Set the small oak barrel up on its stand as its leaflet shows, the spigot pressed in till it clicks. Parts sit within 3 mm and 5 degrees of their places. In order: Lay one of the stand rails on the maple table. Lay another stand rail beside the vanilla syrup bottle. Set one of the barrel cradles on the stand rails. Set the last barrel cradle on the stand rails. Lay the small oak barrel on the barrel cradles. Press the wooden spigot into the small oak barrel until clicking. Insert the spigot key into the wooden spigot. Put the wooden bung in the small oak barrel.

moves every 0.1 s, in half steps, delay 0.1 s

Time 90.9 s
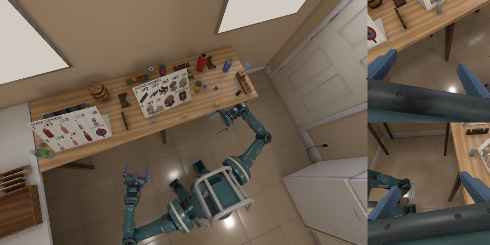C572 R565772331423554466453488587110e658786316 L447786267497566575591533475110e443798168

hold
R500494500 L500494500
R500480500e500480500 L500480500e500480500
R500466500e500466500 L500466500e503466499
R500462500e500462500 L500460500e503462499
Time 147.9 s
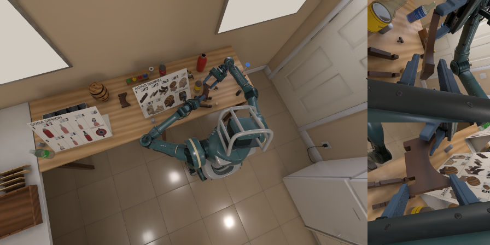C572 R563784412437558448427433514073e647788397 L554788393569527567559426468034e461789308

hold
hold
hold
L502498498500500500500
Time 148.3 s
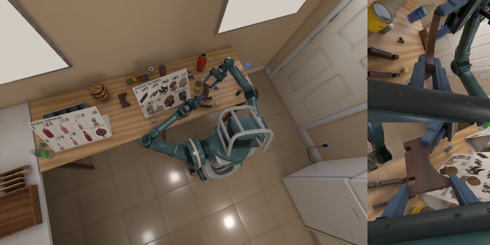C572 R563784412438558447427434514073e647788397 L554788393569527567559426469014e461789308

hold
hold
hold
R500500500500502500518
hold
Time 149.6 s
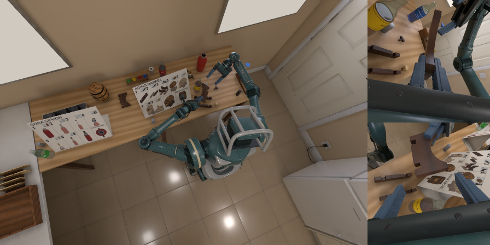C572 R571777419437558448427433514091e649782399 L552787390569527567559426469014e459787304

R513488512e508482503
hold
hold
R500500500
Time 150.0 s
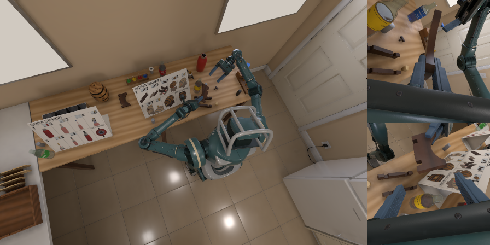C572 R574774421437558448427433514091e651778399 L552787390569527567559426469014e459787304

hold
Le498488502
Le490462503
Le487444504
L500500500e487442504
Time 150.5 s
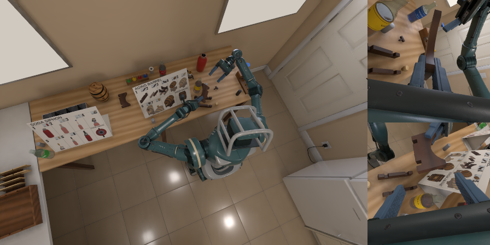C572 R574774421437558448427433514091e651778399 L552787390569527567559426469014e458784305

Le493446507
Le493448505
Le497452506
Le499458506
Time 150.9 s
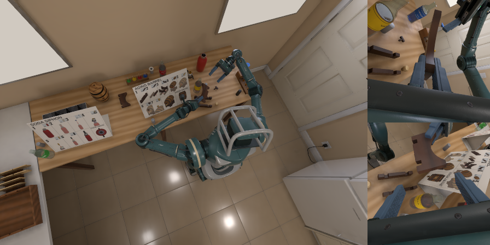C572 R574774421437558448427433514091e651778399 L552787390569527567559426469014e456769306

Le499456506
Le499464506
L502500498e503468506
Le503468506
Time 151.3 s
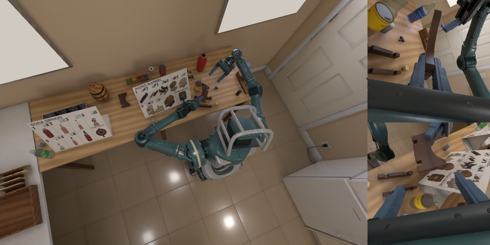C572 R574774421437558448427433514091e651778399 L552787390569527567559426469014e456761307

hold
hold
hold
L514520504494496513500
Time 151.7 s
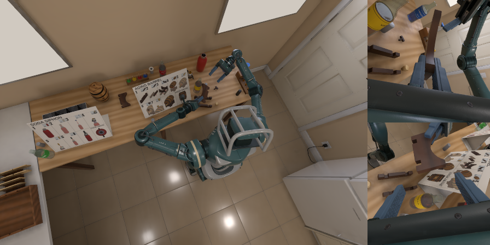C572 R574774421437558448427433514091e651778399 L552787390569527567559426469014e456759308

L529542508491490527500
L547566512487486543500e543500594
L557580511487482555500e569496625
L561588510490482563500e599486643
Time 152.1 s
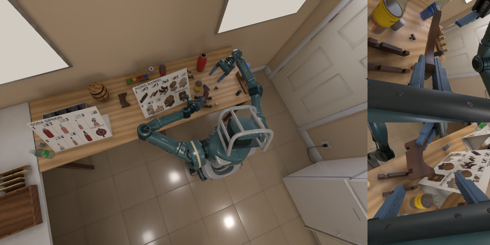C572 R574774421437558448427433514091e651778399 L558795392558543569574436478014e461757319

L557582511498484564500e630482639
L553576511503486561500e646486621
L549566512509488558500e653486598
L537548509509492543500e625494562
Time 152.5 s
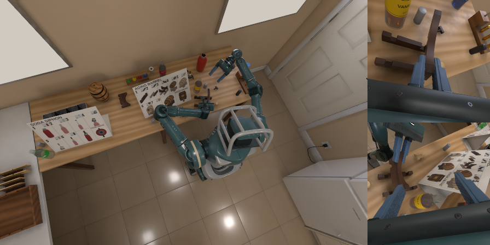C572 R574774421437558448427433514091e651778399 L572815395519566573598482491014e495753354

L524528505507494527500
L510510501504498513500
L502504498
hold
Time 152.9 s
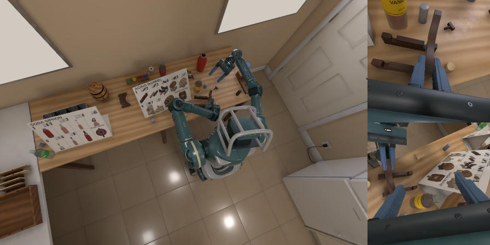C572 R574774421437558448427433514091e650779399 L576821396504564576600501494014e506754358

hold
L500508502500496500500
L500514504500494500500
L500514504502494500500
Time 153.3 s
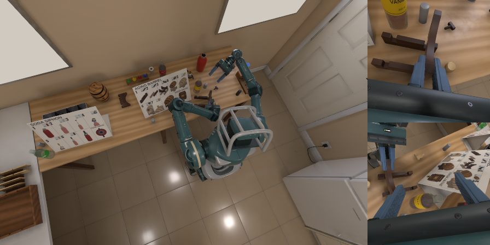C572 R574774421437558448427433514091e650779399 L576821396503564577600501495014e507755358

L500512502502496500500
L502512500
L500514500
L500516500
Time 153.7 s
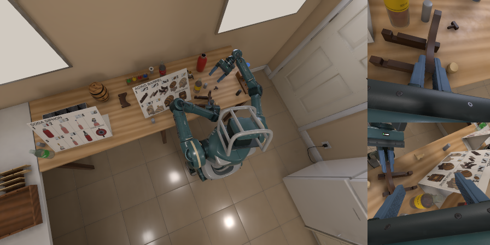C572 R574774421437558448427433514091e650779399 L576825396501564577600501498014e508758359

L500514500
L500508500
hold
L500500500
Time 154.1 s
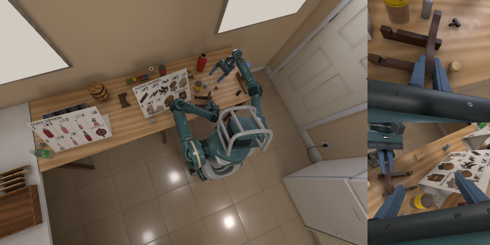C572 R574774421437558448427433514091e650779399 L576827396501564577600501498014e509759359

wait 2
L500502500
L500506500
L500512500
L500516500
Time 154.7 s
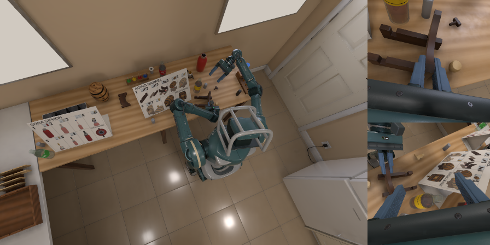C572 R574774421437558448427433514091e650779399 L576829396501564577600501498014e509760359

L500514500
hold
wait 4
L502498500
Le506494501
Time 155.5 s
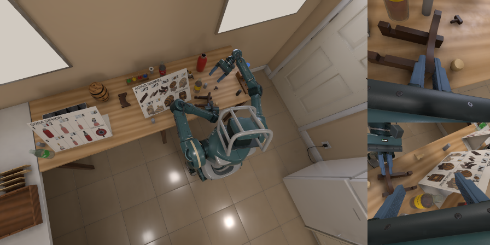C572 R574774421437558448427433514091e650779399 L576830396501564577600501498014e509762359

hold
hold
L500498500
L500500500
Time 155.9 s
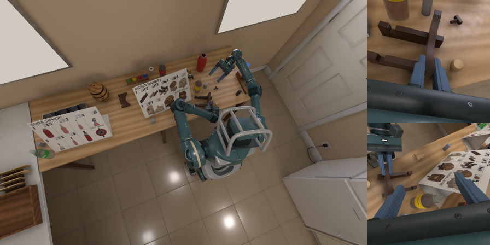C572 R574774421437558448427433514091e650779400 L576830396501564577600501498014e510761359

L500512500
L500520500
L500516500
hold
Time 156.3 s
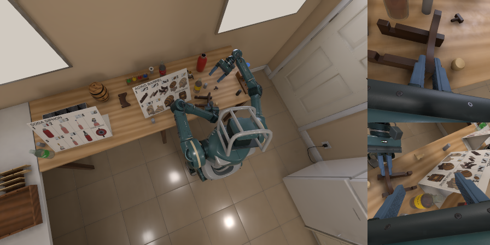C572 R574774421437558448427433514091e650779400 L576832397501563577600501498014e510763360

hold
hold
L500506500498500500520
hold
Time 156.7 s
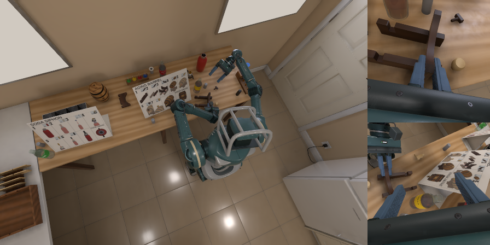C572 R574774421437558448427433514091e650779400 L576833397501563578600501498014e510763360

L500502500
hold
hold
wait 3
L500482500
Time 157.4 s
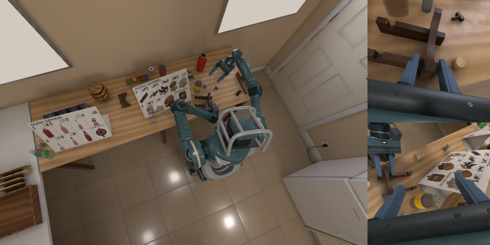C572 R574774421437558448427433514091e650779400 L576833396501564577600501498034e510763360

L498462502
L498448502
L499440496498498502540e491458495
L495422473491496507540e495438491
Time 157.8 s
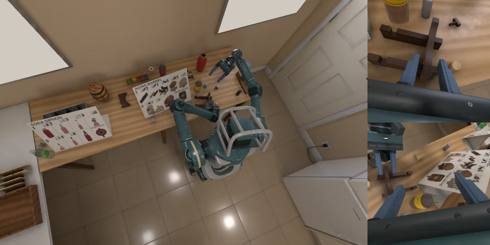C572 R574774421437558448427433514091e650779400 L576825396501564577600501498034e508756359

L489404446486496512540e494424485
L478398435482496514540e485422476
L468396434480496514540e476424469
L456400434478496511500e461430459
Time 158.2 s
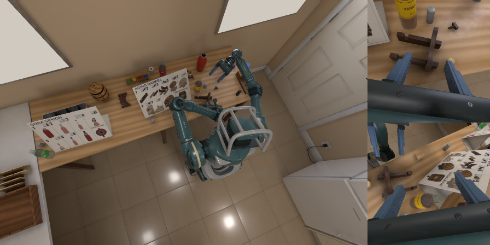C572 R574774421437558448427433514091e650779400 L572804385493572570600509501069e505740354

L443404437477496509500e448442451
L431410439477496507500
L421418442479496505500
L410426448480496501500
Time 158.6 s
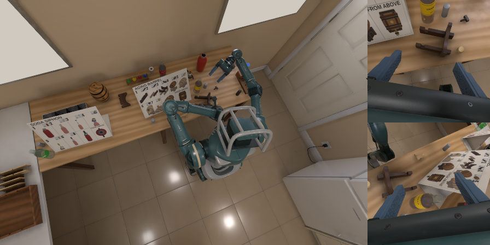C572 R574774421437558448427433514091e650779400 L560783371487581557599515501095e490730341

L401436453482496498500
L390446458482496496500
L386456464485496494500
L379466471489494493500
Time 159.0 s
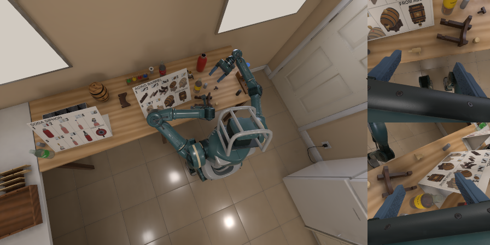C572 R574774421437558448427433514091e650779400 L538770361488588546599512501095e469734321

L376474476493494491500
L375486484495496491500
L372494490497496492500e455562377
L372504494499494490500e470560381
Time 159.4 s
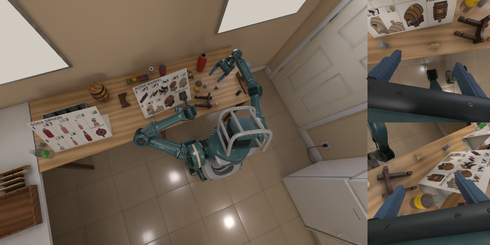C572 R574774421437558448427433514091e650779400 L512765356494591541600505503095e455747295

L373512498501494490500e485554393
L374520507505494493500
L376526511509494493500
L377534515509494493500
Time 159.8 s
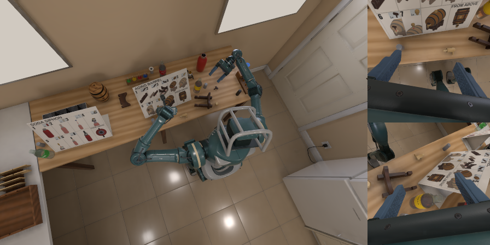C572 R574774421437558448427433514091e650779400 L488768356499590543600498507095e453756278

L381540519511492495500
L382548526512492498500
L385554530514492498500
L389562535516490500500
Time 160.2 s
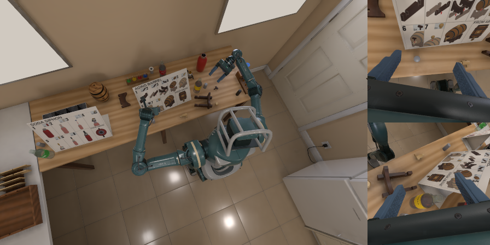C572 R574774421437558448427433514091e650779400 L462776360501587550599493511095e455762266

L395566537516488502500
L398572542516488504500
L402576544516488504500
L407582549517488506500
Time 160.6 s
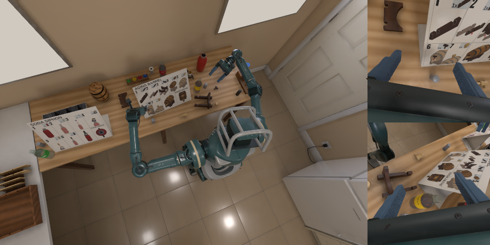C572 R574774421437558448427433514091e650779400 L439790367497581559598492517095e455763264

L415586552517486508500
L423592553515486510500
L429594556515486510500e489514553
L437598557515486512500
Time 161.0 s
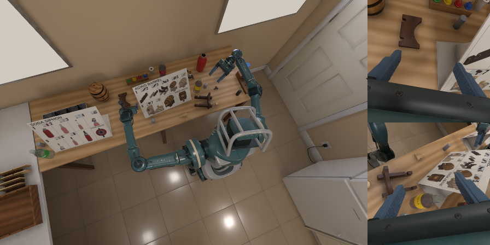C572 R574774421437558448427433514091e650779400 L420807377487573567597494525095e454766271

L447588554513486512500
L465572540509488509500
L480544528505492507500
L492522515
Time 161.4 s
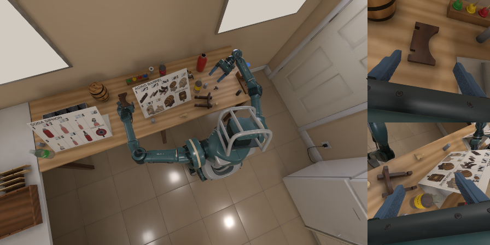C572 R574774421437558448427433514091e650779400 L407827388474565571594499535095e453772285

L499508506
hold
hold
hold
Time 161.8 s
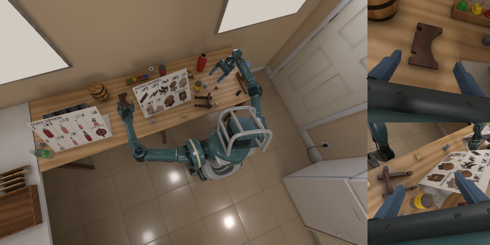C572 R574774421437558448427433514091e650779400 L406828389473564571593500536095e453772286

hold
hold
L500500502
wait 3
L494522503e502502514
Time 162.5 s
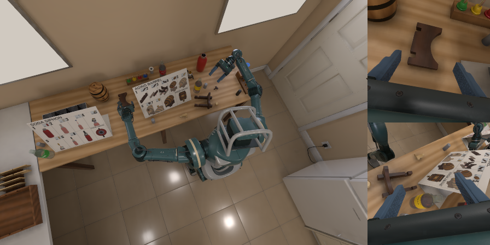C572 R574774421437558448427433514091e650779400 L406828390473564571593500536095e453772286

L487542508502500500500
L487546510
L493542511
L497534512
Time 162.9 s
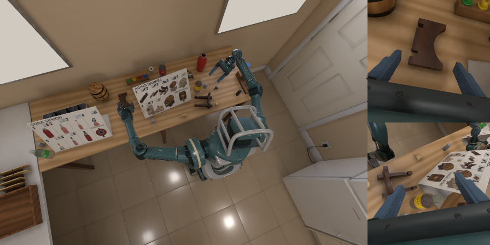C572 R574774421437558448427433514091e651778399 L404836392473564572593500536095e454776292

L497532510
L495522507
L498514504
L498506502
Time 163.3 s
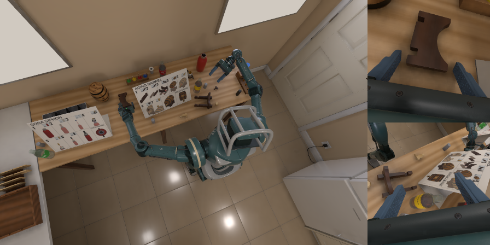C572 R574774421437558448427433514091e651778399 L403842394473564572593500536095e455779295

L500502500
hold
L502502500500500500460
L500502500500500500460
